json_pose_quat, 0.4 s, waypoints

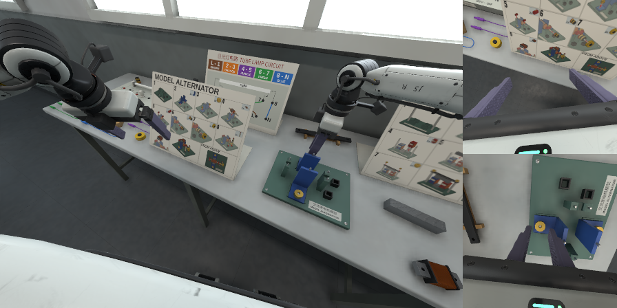R 575 -187 89, 0 1 -100, -95 31 0, 38. L 429 342 192, 41 7 -91, 18 -98 0, 128. Base. Head 12 48. Camera 147 17 494, 65 14 -75, 21 -98 0
{"right": {"position": [0.575, -0.187, 0.089], "rotation": [0.001, -0.587, 0.810, 0.002], "gripper": 0.038}, "left": {"position": [0.429, 0.342, 0.192], "rotation": [0.018, -0.973, -0.086, -0.212], "gripper": 0.128}, "base": [0.000, 0.000, 0.000], "head": [0.214, 0.844]}

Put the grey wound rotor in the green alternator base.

{"right": {"position": [0.575, -0.187, 0.099], "rotation": [0.010, -0.601, 0.799, -0.008], "gripper": 0.058}, "left": {"position": [0.429, 0.343, 0.192], "rotation": [0.015, -0.973, -0.087, -0.211]}, "base": [-0.001, 0.000, -0.001]}
